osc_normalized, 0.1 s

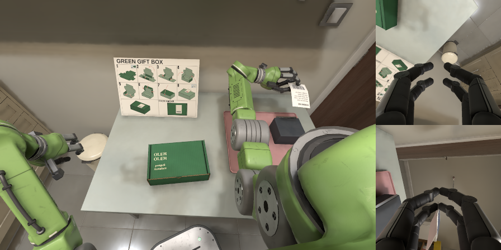R 464 -675 263, -40 -90 -17, -7 -16 98, 0, tips 18 -4 146, 18 9 146, -18 6 147, -18 -7 146. L 500 220 238, 44 -6 -89, -18 97 -15, 20, tips 19 18 147, 18 -18 146, -18 -18 146, -18 18 147. Base. Head -23 53. Camera 102 -30 734, 56 -24 -80, -39 -92 0

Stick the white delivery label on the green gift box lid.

[0.001, 0.002, 0.056, 0.000, 0.000, 0.000, 1.00, 0.000, 0.000, 0.000, 0.000, 0.000, 0.000, 0.000, 0.000, 0.000, 0.000, 0.000, 0.000, 0.000, -0.002, 0.052, 0.000, 0.000, 0.000, 0.68, 0.000, 0.000, 0.000, 0.000, 0.000, 0.000, 0.000, 0.000, 0.000, 0.000, 0.000, 0.000, 0.000, 0.000, 0.000, 0.000, 0.000]
